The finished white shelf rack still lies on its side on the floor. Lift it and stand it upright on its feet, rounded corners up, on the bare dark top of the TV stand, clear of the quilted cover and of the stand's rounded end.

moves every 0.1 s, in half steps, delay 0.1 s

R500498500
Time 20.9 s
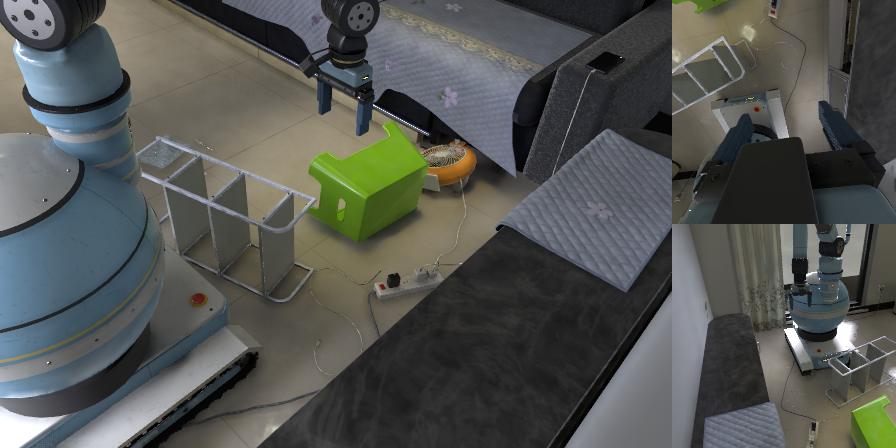C543 R509655498500600500572500431094e461498479

R495504507
R488516518
R478532533
R470548548500498500496
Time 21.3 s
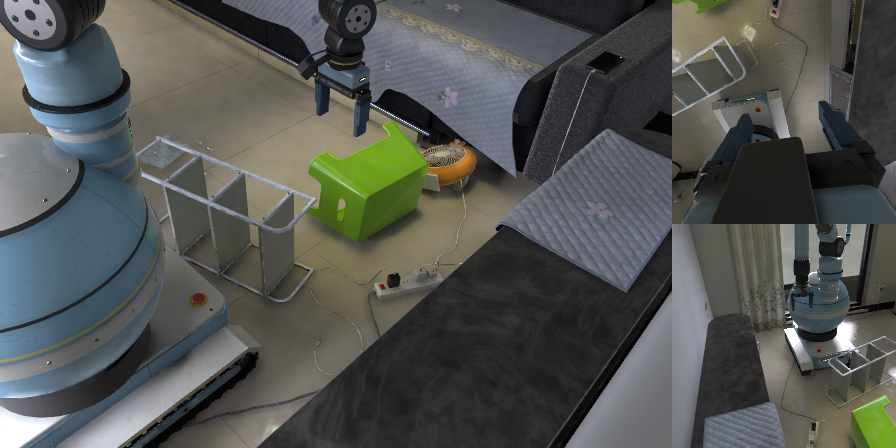C543 R507658500500600500572500431094e462498481

R463560559
R461566563500498500500
R459570563500496500500
R457570564500496500497
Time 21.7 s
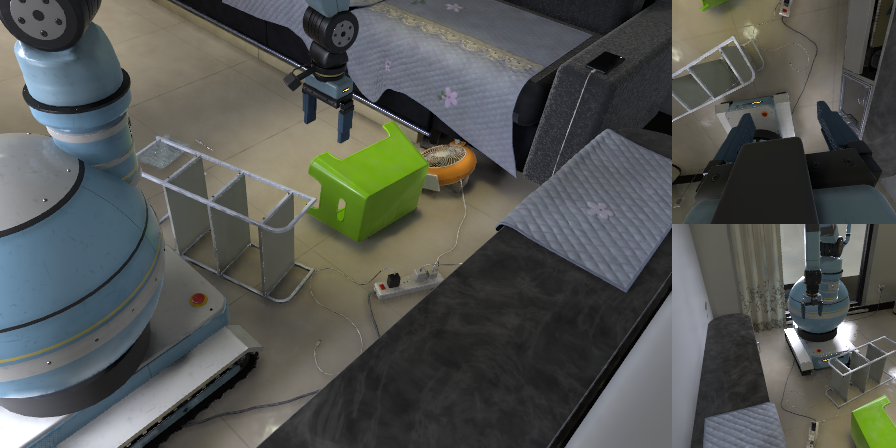C543 R499672513500600500573500432090e470505496

R455568564500496500500
R453568562500494500500
R451568560500494498500
R449566561500494498496
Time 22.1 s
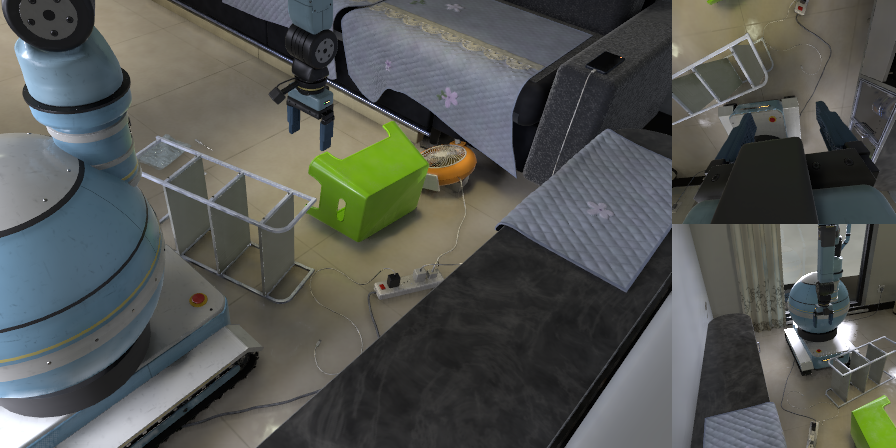C543 R490688527500600500576500434087e477517518

R445562561500492500500
R443560559500494500500
R439560560500494500500
R437558558502494500497
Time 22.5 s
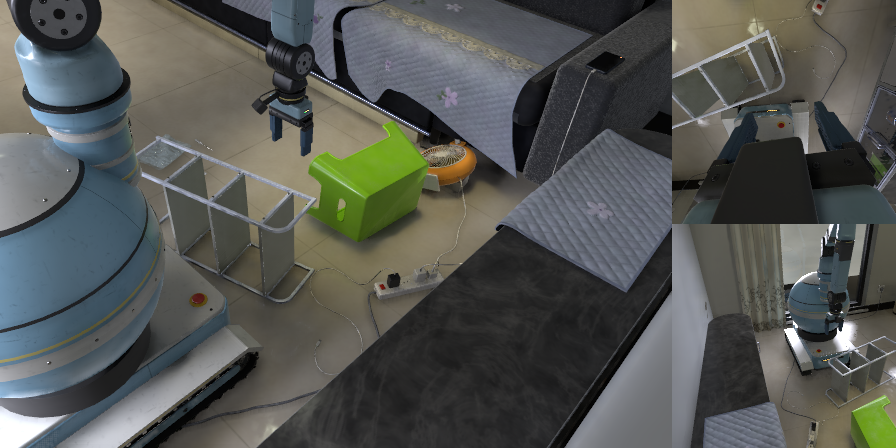C543 R478702540500600499578500438083e477531542

R435556558502492500500
R432554557500492500500
R430554557500494500500
R430554553500494500497
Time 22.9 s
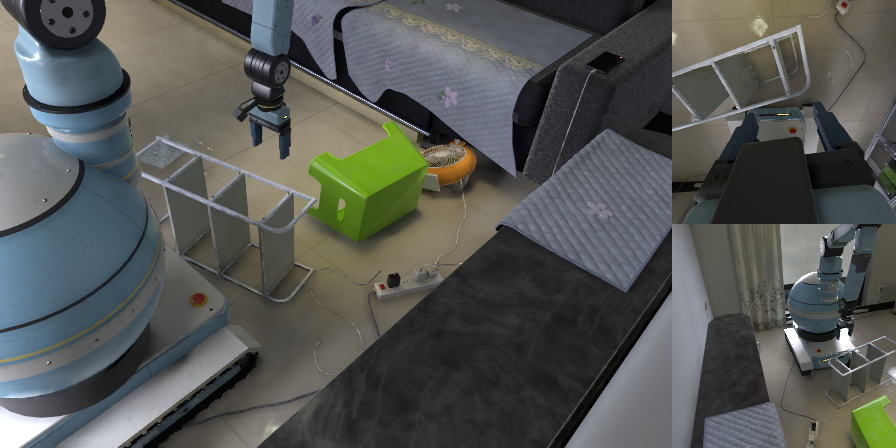C543 R464715553500600500582500442080e470544564

R428554553500494500500
R428554553500494500500
R428554551500494500500
R427556549502494500496
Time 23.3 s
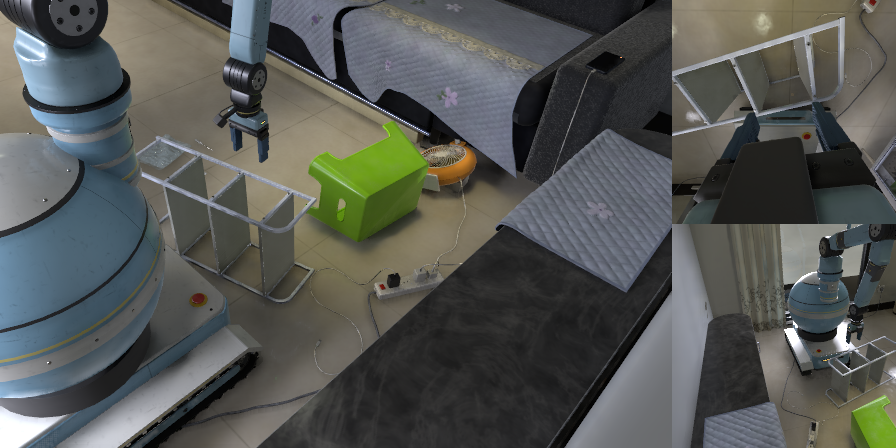C543 R448728565500600499584500446077e459558582

R429560547502494500500
R433564542500494500500
R442566537
R453568530
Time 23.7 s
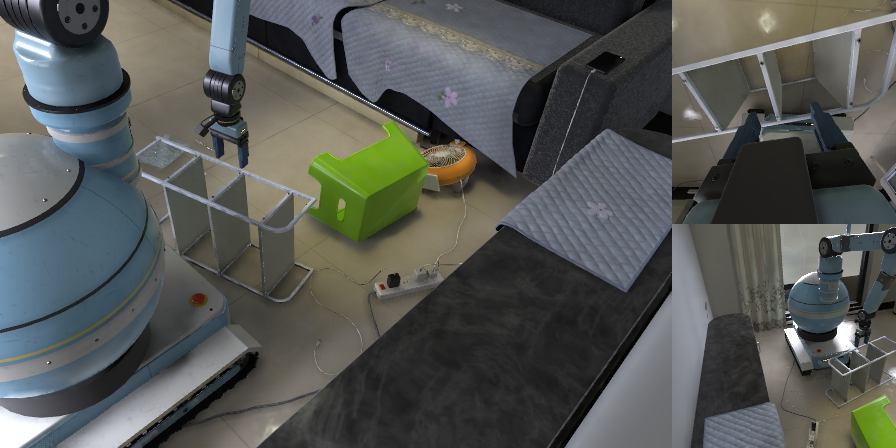C543 R433742575500600500586500450073e445572596

R470560520502498500500
R483548510502498500497
R492530503
R498512500
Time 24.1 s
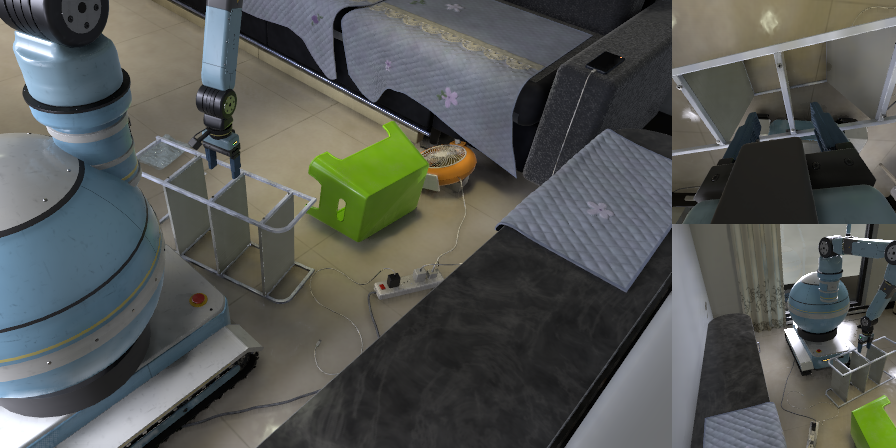C543 R428755579500600500587500451070e438588602

hold
hold
hold
hold
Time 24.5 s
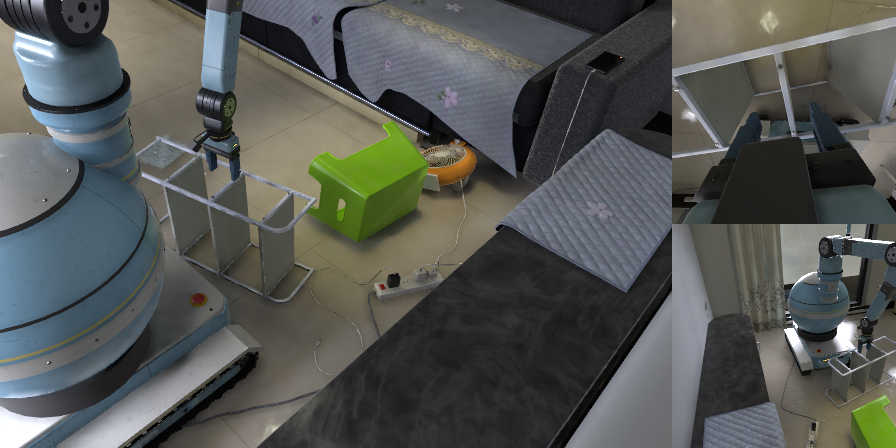C543 R428755579500600500587500451070e438588602

hold
hold
R500496500
R498494500
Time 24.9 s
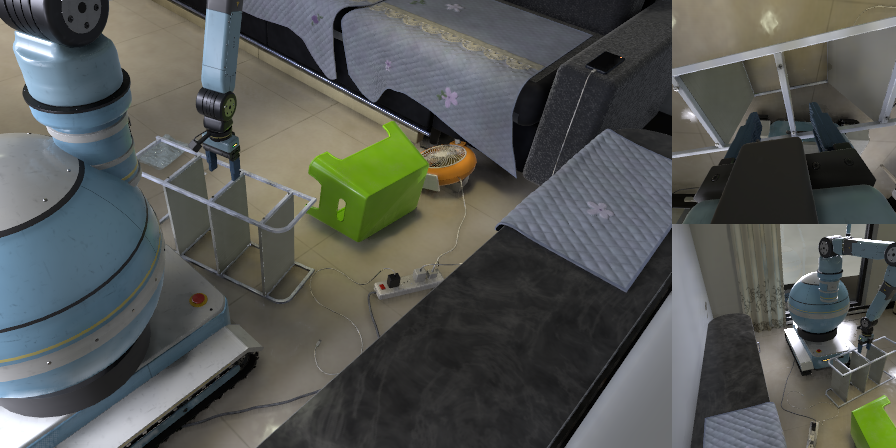C543 R428755579500600500587500451070e438588602

hold
hold
R502500500
R502518498
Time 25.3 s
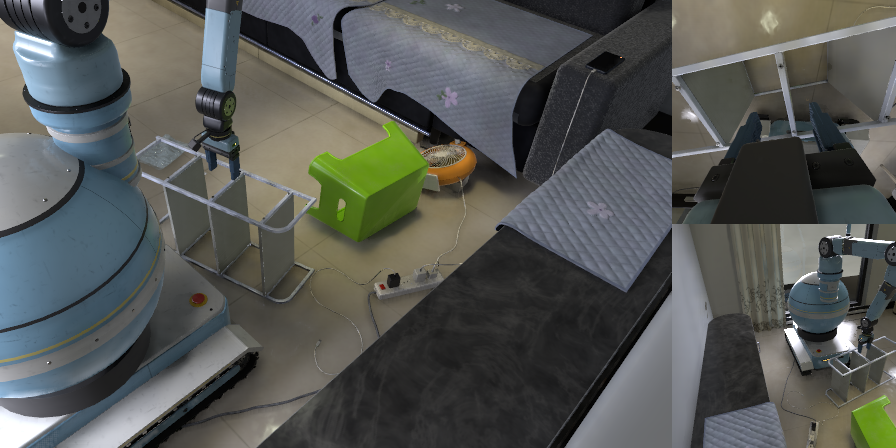C543 R428755579500600500587500451070e438588602

R503540496500498500497
R503562496
R503576496
R502580496
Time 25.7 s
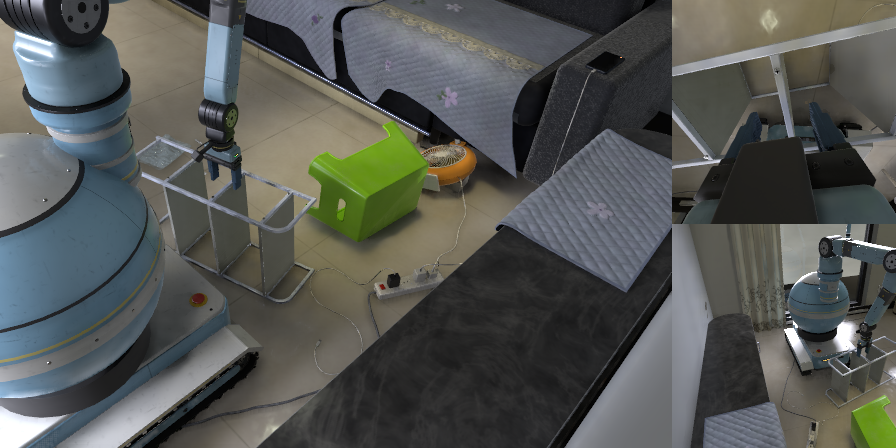C543 R428768578500600500587500451070e439601601

R502574498
R500562498
R500548500500498500475
R500536500
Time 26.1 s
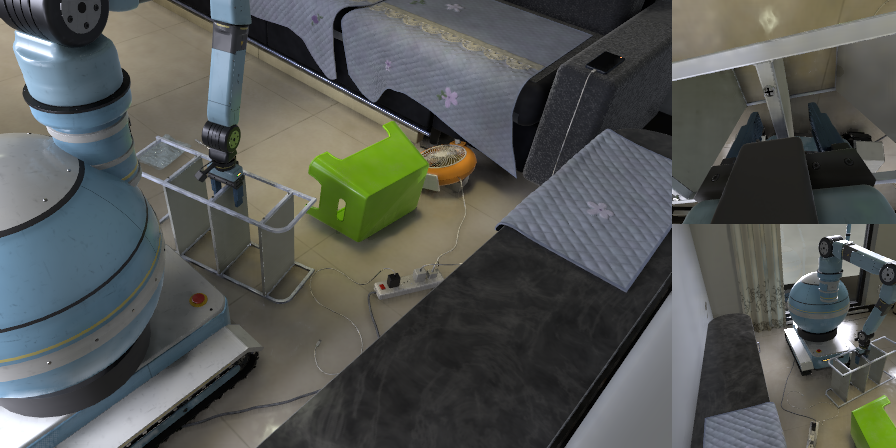C543 R428782578500600500587500451063e439613600

R500526500500500498460
R500514498500500498460
R500504500500500500460
hold
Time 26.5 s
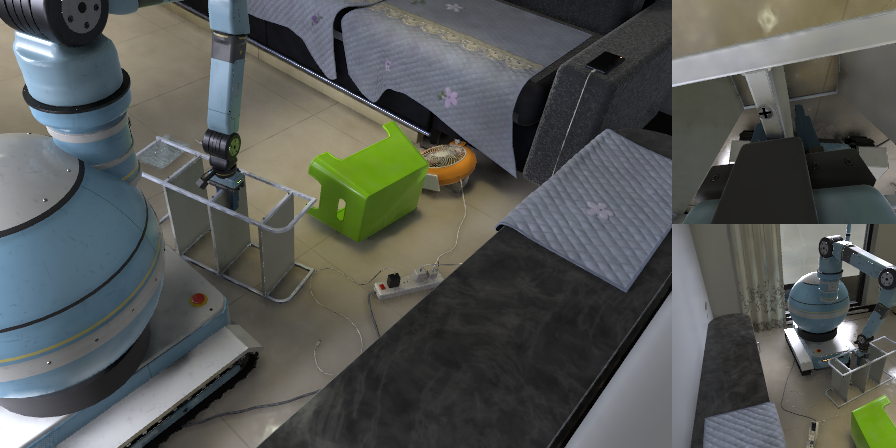C543 R429787578500600500588500452022e437619599

hold
R498498500
hold
R498496500
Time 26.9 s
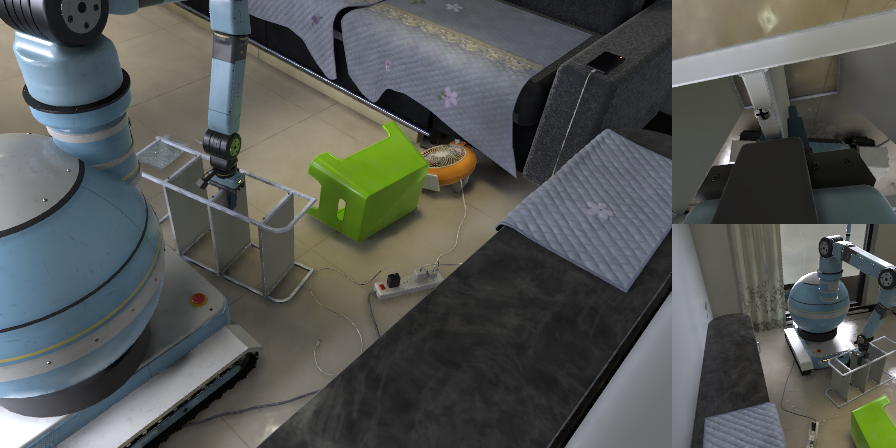C543 R429787578500600500588500452014e438619599

R498486500
R498472500
R502448502
R504426502
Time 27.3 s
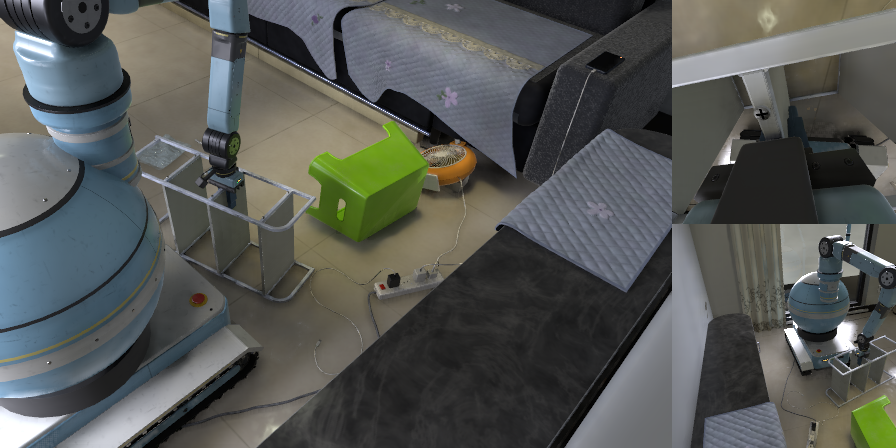C543 R428785578500600499588499452014e437618600

R506398503
R510388501502502500500
R514386502
R520386502
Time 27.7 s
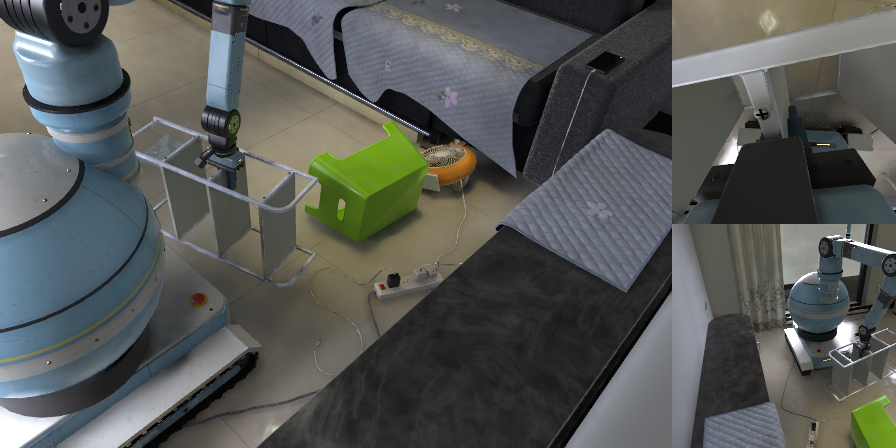C543 R431763578501600500587500451014e440596601

R527384503
R532386500
R536390498500502500500
R540392497
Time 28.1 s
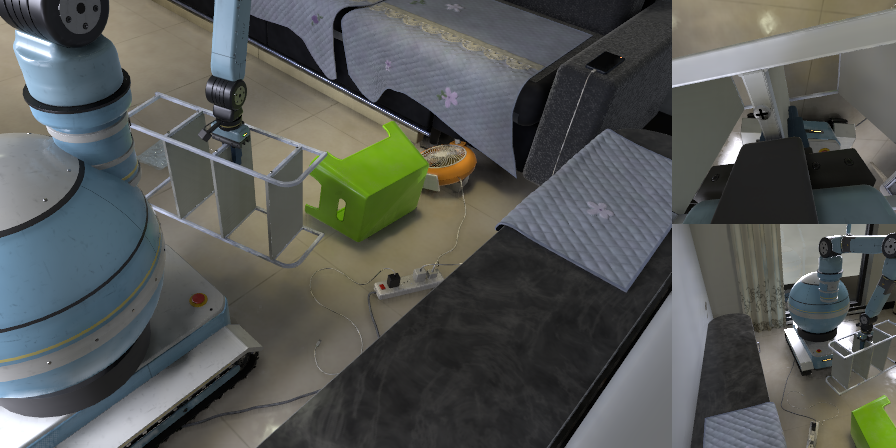C543 R436743578500600500588500452014e443578598

R544394497502500500500
R548394494
R553396490500498498500
R555398489500498496500
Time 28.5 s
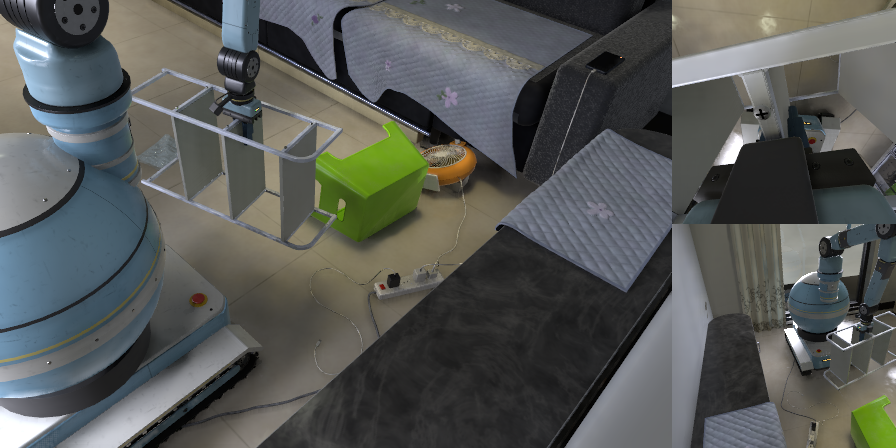C543 R446723577499600499588500452014e449556588

R559402487502496496500
R560404483502496498500
R564406478500496498500
R564408480501496494500
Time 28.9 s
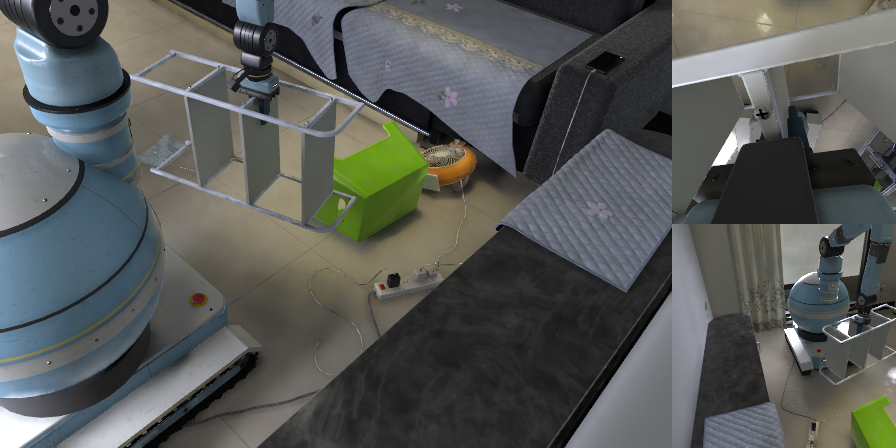C543 R459704573500600498590499456014e453536575

R558418479501496494500
R550428478500496496500
R540444481500498498500
R529456488502498496500
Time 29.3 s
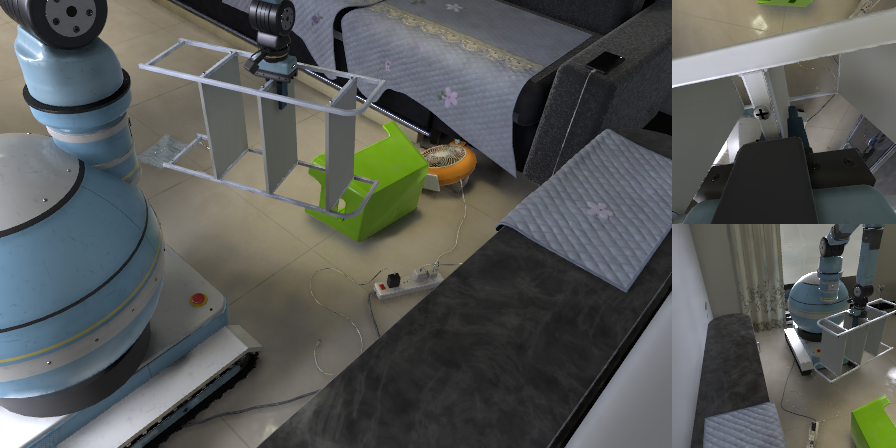C543 R471690568504600497592496461014e454522562

R513470494
hold
hold
hold
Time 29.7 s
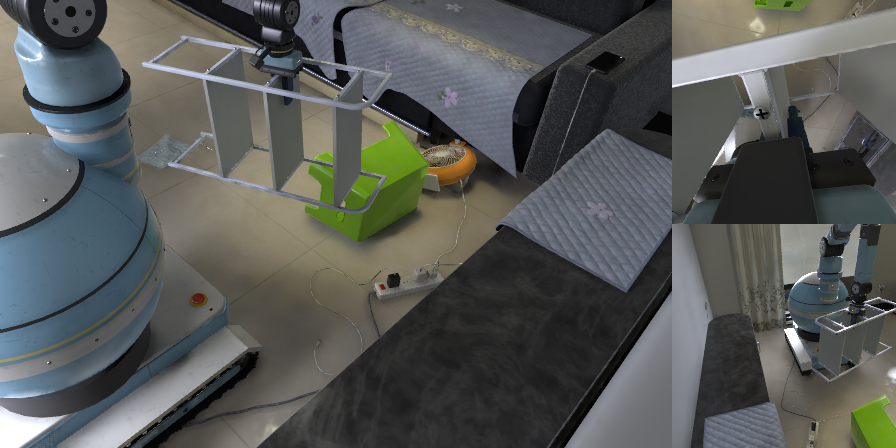C543 R473687567505600498592495461014e454518558

R511474495500500498500
R521462487498496498500
R538448479498494498500
R547438474499494494500
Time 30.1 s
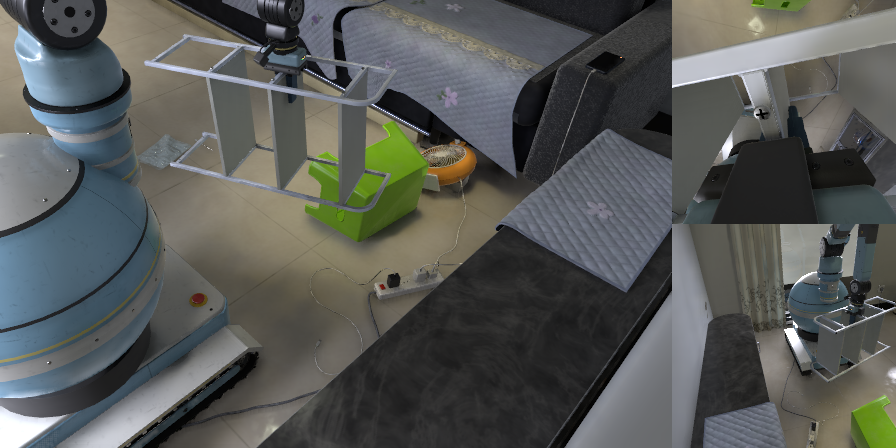C543 R477683565506600497593493463014e454516556

R560426465499494492500
R565420458499492490500
R569418451499490490500
R572420449499490488500
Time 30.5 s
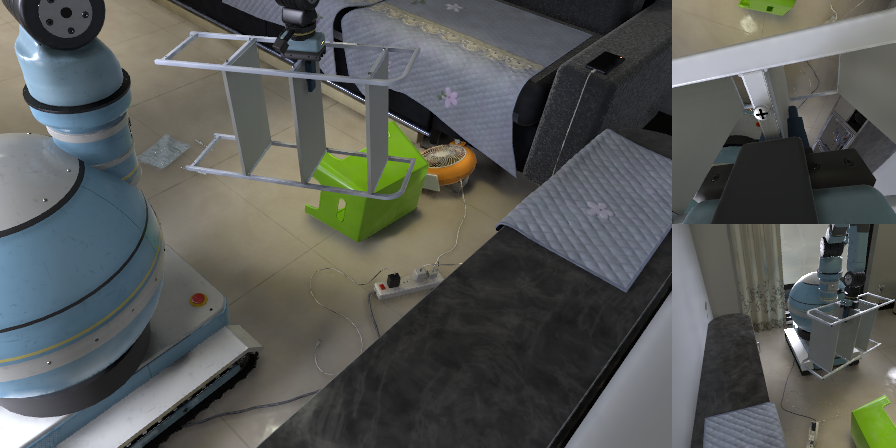C543 R490670557511599495595488471014e453507544

R572420447498490486500
R570422445498488486500
R569424439498488486500
R571426437498488486500
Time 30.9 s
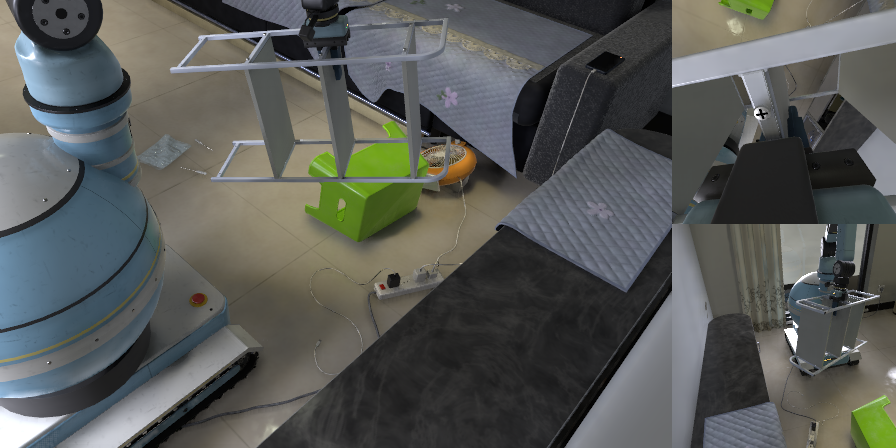C543 R506656545521598496596479482014e451498531

R569428435498488484500
R568430433500488482500
R566432430500488480500
R564432430500486482500
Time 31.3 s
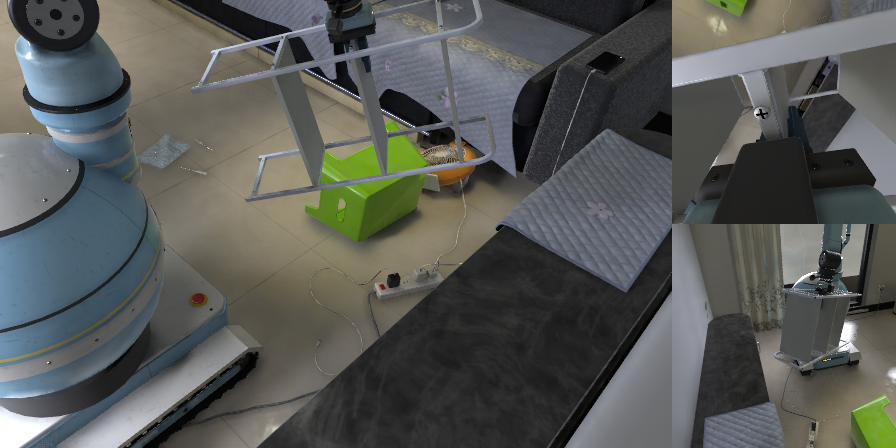C543 R523642529534594498594466495014e447491515

R563434424500486482500
R563434422499486478500
R561436420501486476500
R559438420501486478500
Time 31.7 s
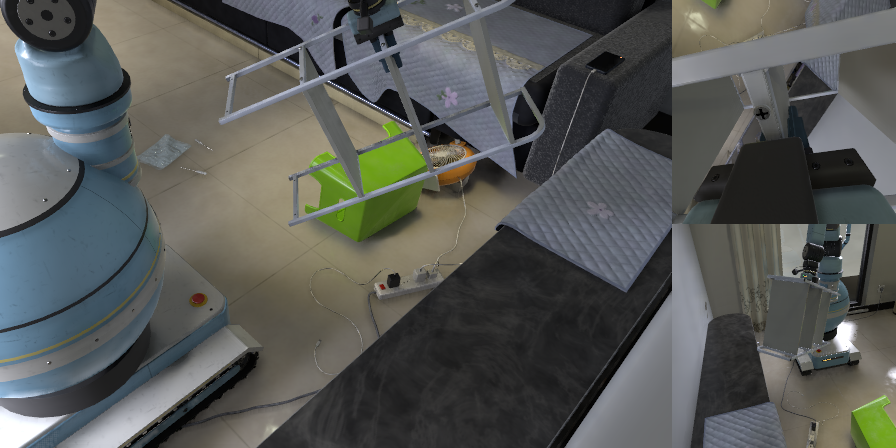C543 R535632514545589503589455507015e447488504

R558442416503486477500
R558444410505486475500e499498442
R555446409507486475500e502502447
R552450411505484477500e504506437
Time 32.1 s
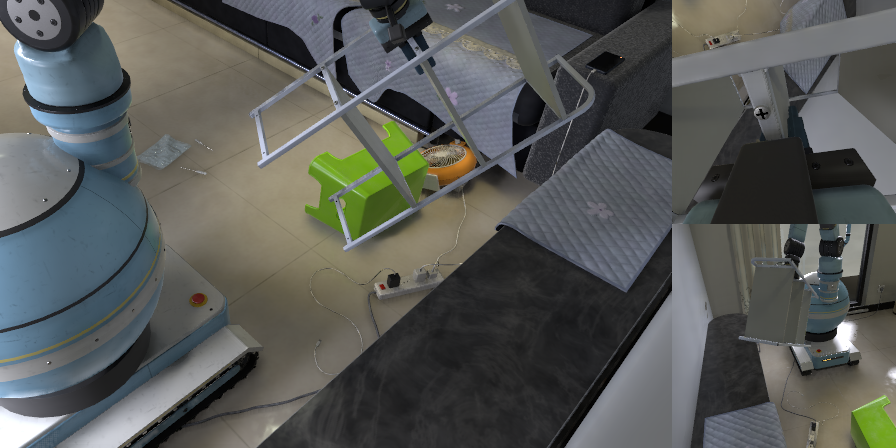C543 R549622495559580515577440519015e446487483

R551452405507486475500e508510435
R552454401509486473500e514516446
R549460403509484473500e520522449
R547468404509484473500e525528443
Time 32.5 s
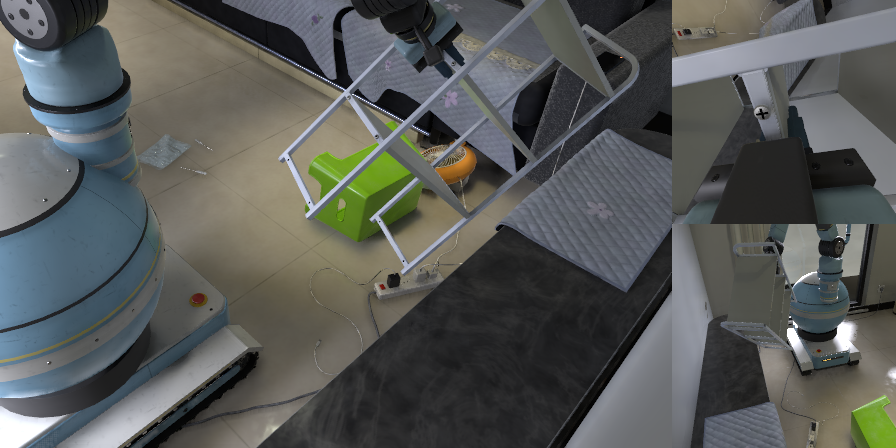C543 R560616475567569528564427526015e449491468

R544476400511484473500
R542480400513484472500
R538488399515486472500
R536496401517486472500
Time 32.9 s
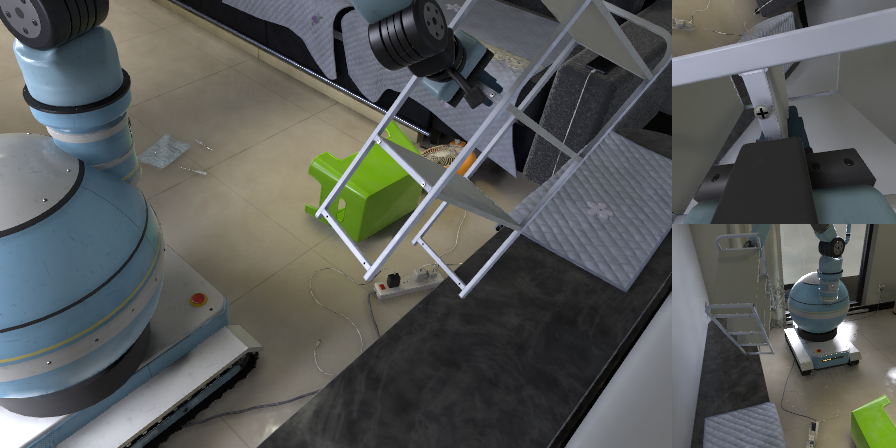C543 R568614456570558542550418529015e454497457

R530506402519486472500
R526514402519486472500
R520524403519488472500
R515530406521488473500
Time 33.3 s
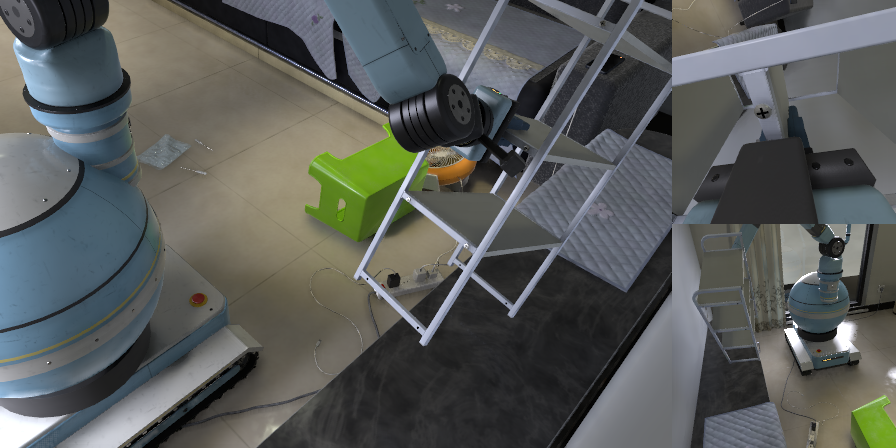C543 R575619435571542556533409526015e463512440

R509536408521490475500
R503540411523492475500e512614400
R494544414523492473500
R482546416525494475500
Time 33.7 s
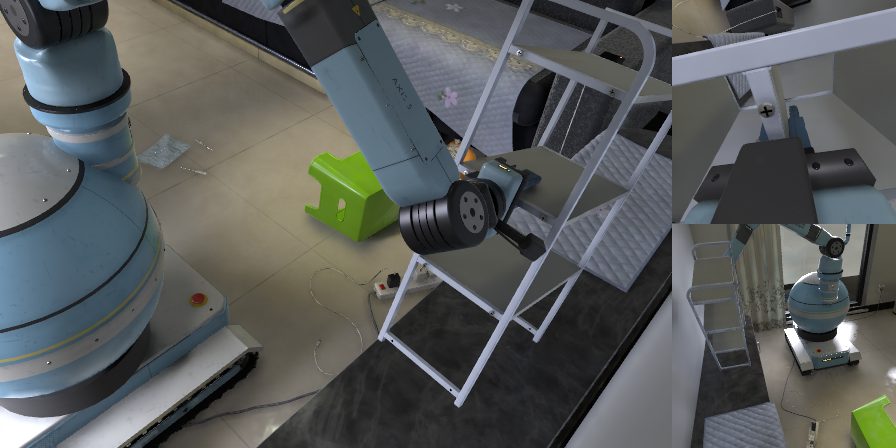C543 R576630416569526568519403518017e468533421

R473540427525498475500
R468536437523500477500
R463534448520500481500
R462534456
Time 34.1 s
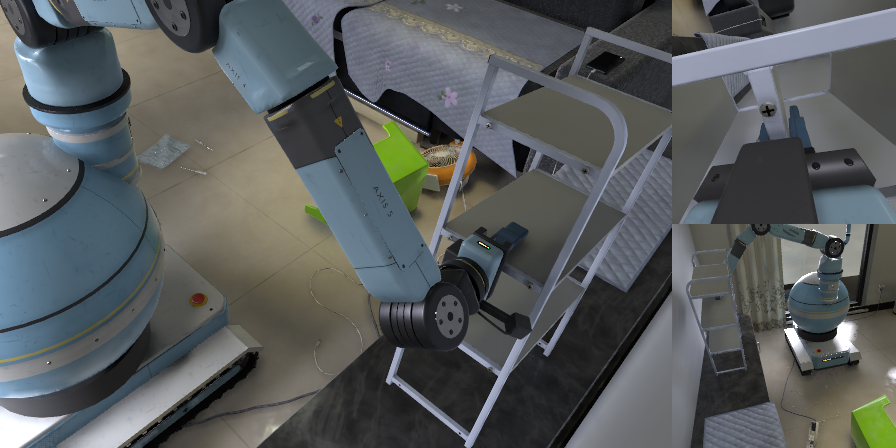C543 R569642399568507573504400506018e466558403

R466530466509502493500
R473526473
R479518480509500493500
R484512484509500493500
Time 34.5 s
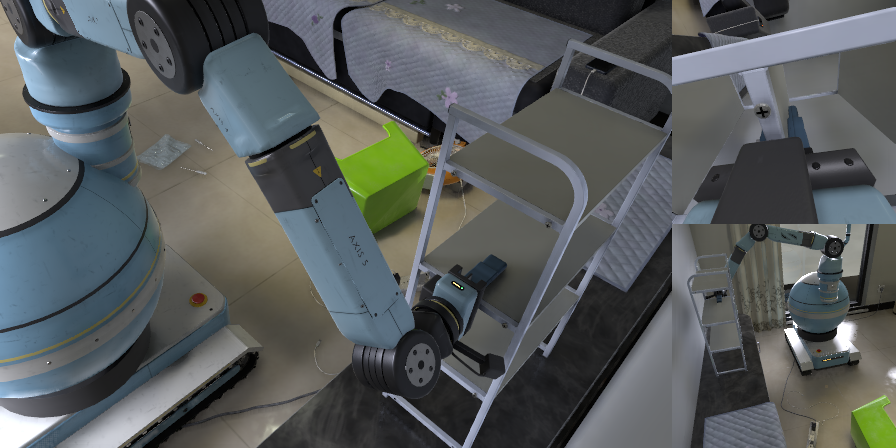C543 R563648393569504572502400503015e465564399

R491504493
hold
hold
R498492498500500500500
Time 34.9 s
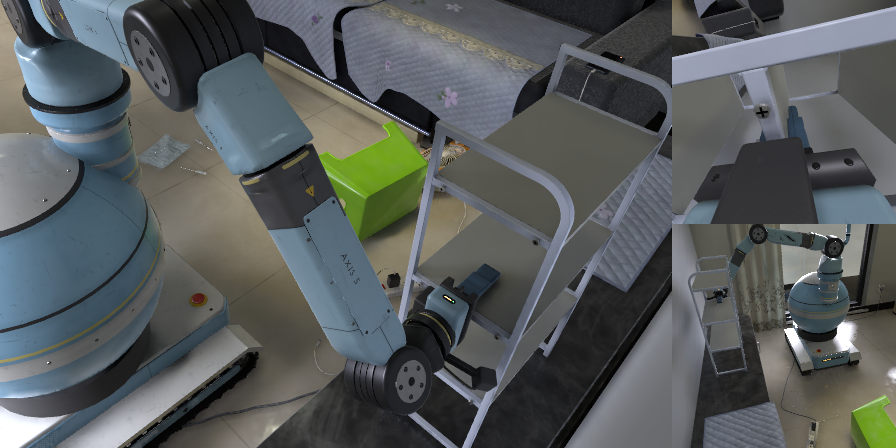C543 R561650391569501573500400500014e463568397

hold
hold
hold
hold
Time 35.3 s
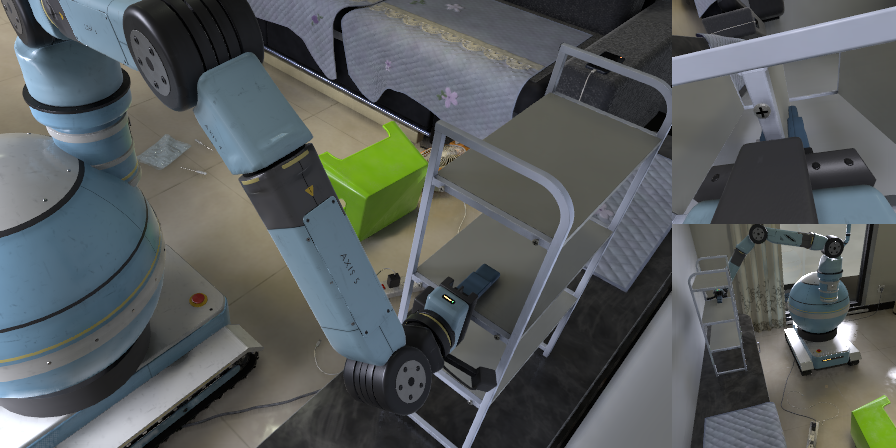C543 R561650391569501573500400501014e463568397

hold
hold
hold
hold
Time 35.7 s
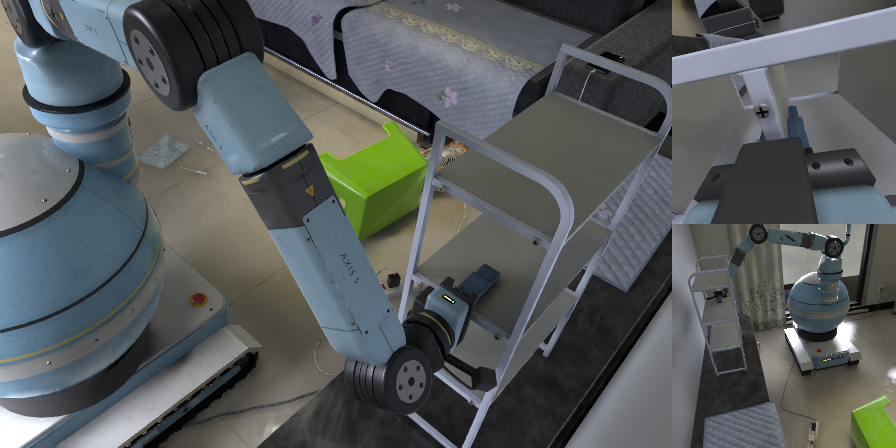C543 R561650391569501573500400501014e463568397

R498496500500500500519
hold
hold
hold
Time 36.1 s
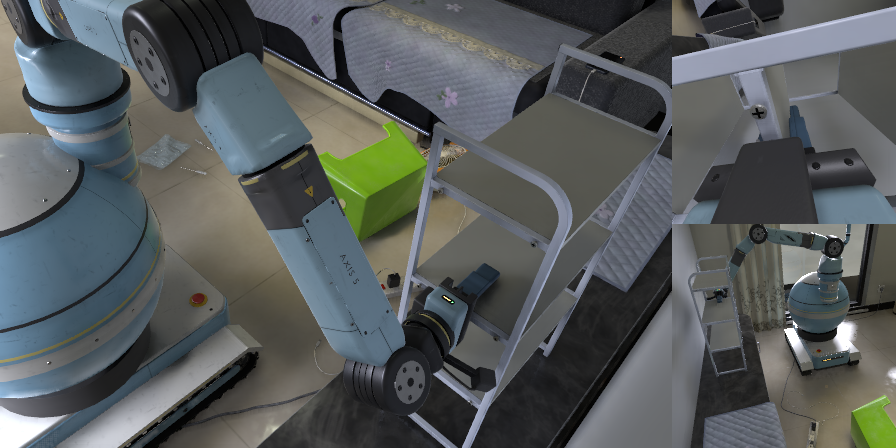C543 R561649391569500573500400500027e463567397

R500502500
hold
R493500495502500500518
R484500484502500498500
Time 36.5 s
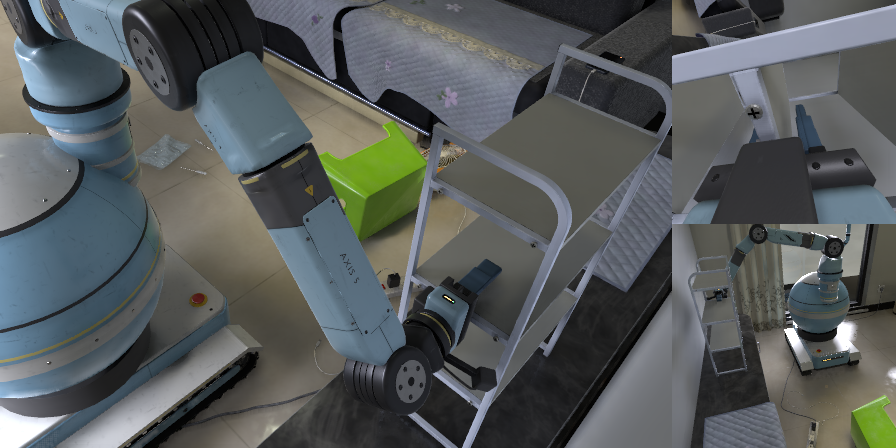C543 R561650391569501573500400500038e463567397

R468502466502500498523
R449500448
R435500431500500500520
R428498424
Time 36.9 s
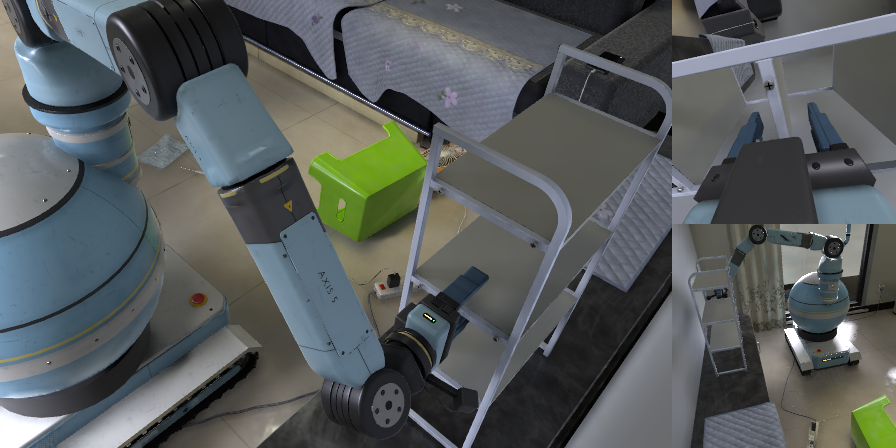C543 R553650382569499573499400500070e460569394

R426498420500500500520
R428498422e453516463
R438498433
R449498446
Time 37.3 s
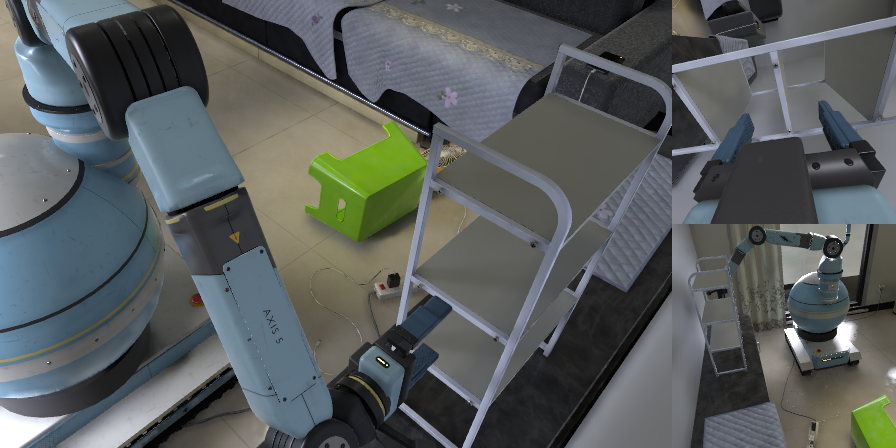C543 R537650366569499572499400500094e451571387

R470498467
hold
R498498498
hold
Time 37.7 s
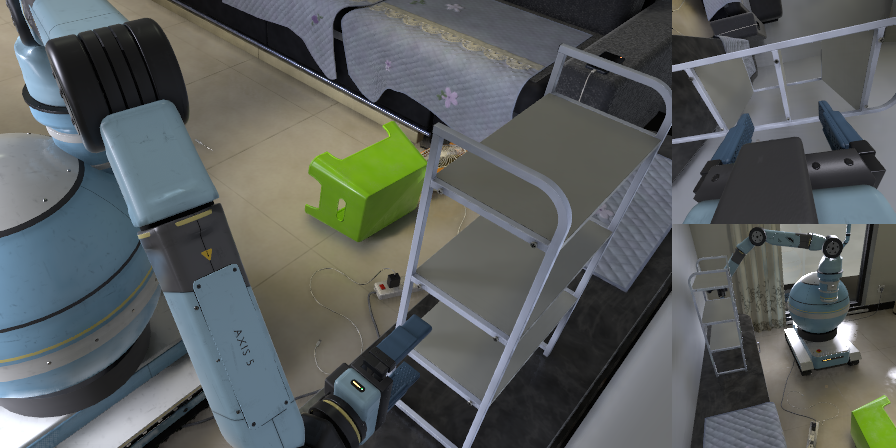C543 R531650360569499572499400500094e446573383

hold
hold
hold
hold
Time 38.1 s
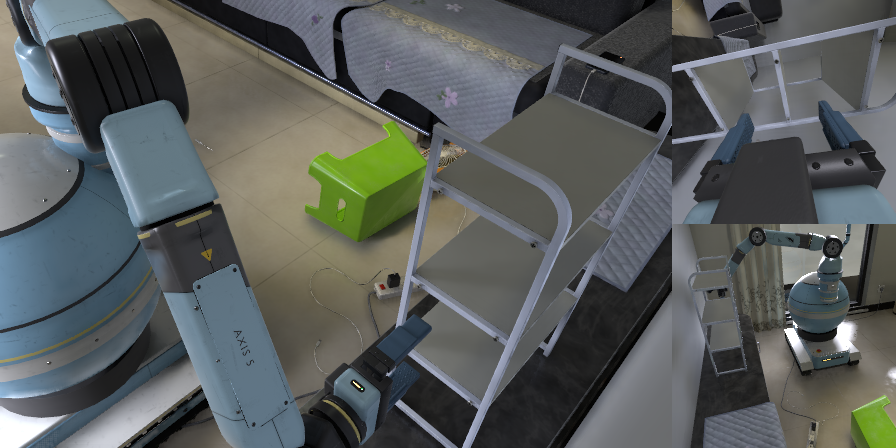C543 R531650360569499572499400500094e446573383

hold
hold
hold
hold
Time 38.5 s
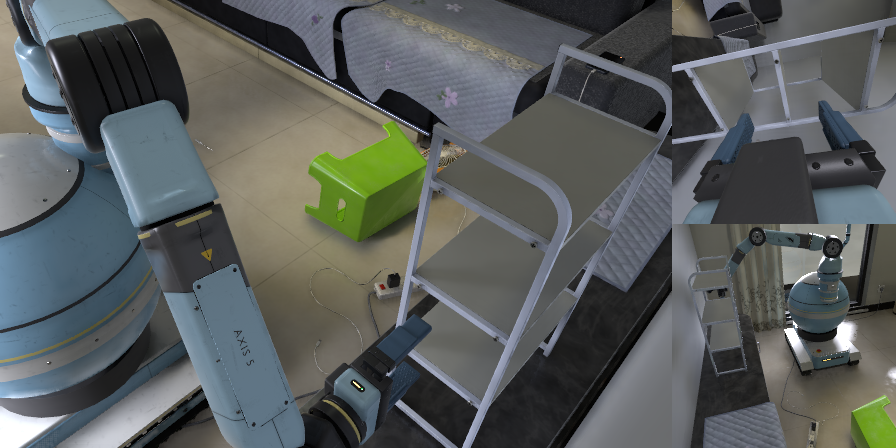C543 R531650360569499572499400500094e446573383

hold
hold
hold
hold
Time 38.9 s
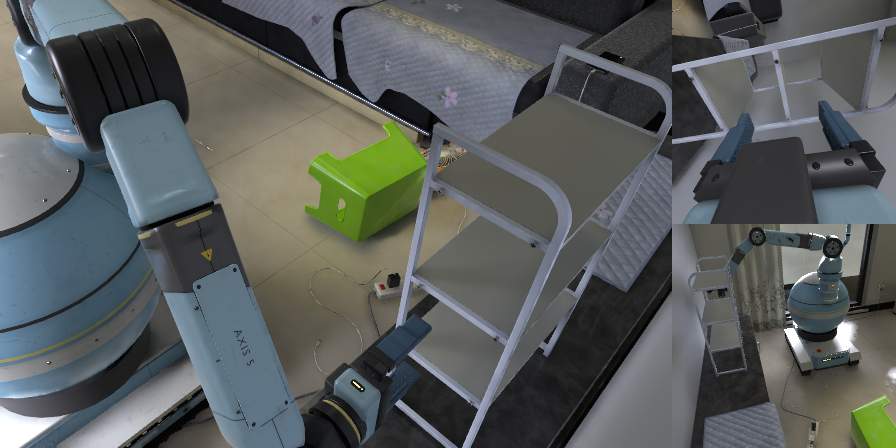C543 R531650360569499572499400500094e446573383

done
